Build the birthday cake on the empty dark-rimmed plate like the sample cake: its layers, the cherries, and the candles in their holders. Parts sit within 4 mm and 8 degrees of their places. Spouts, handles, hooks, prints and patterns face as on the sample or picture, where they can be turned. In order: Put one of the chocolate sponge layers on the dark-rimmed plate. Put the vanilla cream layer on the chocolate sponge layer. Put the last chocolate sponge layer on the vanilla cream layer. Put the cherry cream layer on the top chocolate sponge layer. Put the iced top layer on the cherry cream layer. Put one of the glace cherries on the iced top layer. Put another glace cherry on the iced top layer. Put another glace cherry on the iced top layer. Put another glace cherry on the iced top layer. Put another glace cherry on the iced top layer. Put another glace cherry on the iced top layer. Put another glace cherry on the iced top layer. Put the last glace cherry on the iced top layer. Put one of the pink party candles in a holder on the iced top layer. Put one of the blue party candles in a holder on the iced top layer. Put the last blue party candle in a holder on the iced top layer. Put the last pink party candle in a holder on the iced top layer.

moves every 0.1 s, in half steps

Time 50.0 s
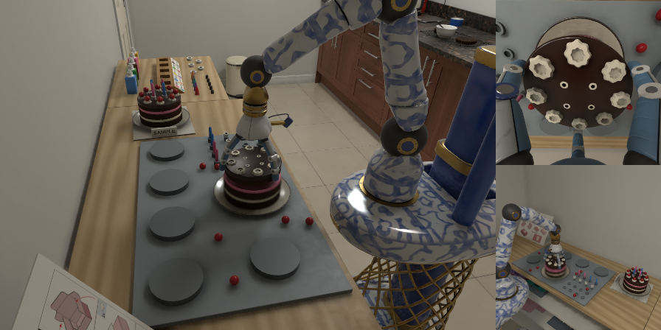C533 R508629457500600500470500405142t500414644i571541645m429540646e579525459

hold
R501506499
R501514499501498499500
R500516500t499506502i494495503
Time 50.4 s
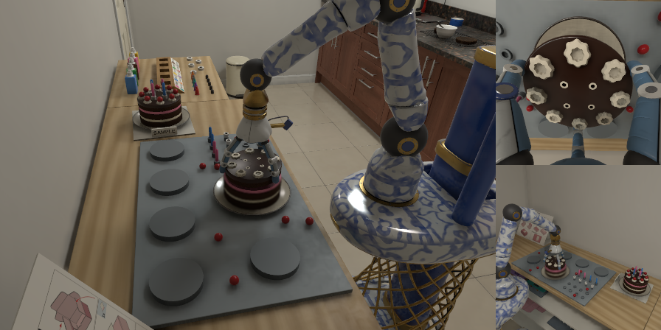C533 R508631457500600501470501404142t500414644i571541645m429540646e578526459

R500514500t499504502i496496503m507496503
Rt500501501i498499501m502499501
Rt500499500i500501500m499500500
R500500500t500499500i501501500m499500500
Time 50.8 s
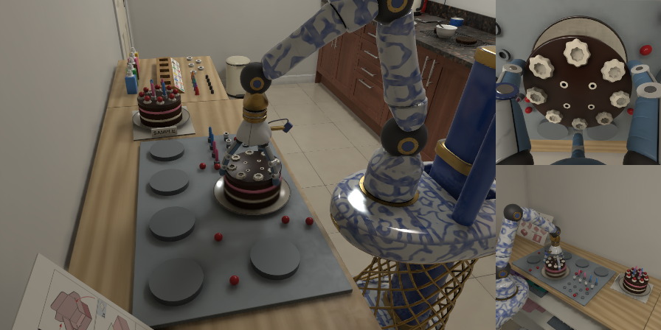C533 R508633457500600501470501404142t500413643i573541645m428541646e577526459

Rt500499500i501501500m499501500
Rt500498499i502501500m498501499
Rt500496497i504503497m496503497
Rt500493495i508505494m492505494
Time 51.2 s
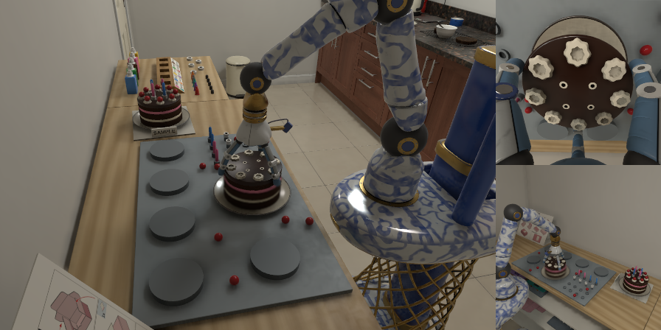C533 R508633457500600501470501404142t500409641i576544643m424543644e577526459

Rt500495496
Ri504503497
Rt500500501i501501499
Rt500501501
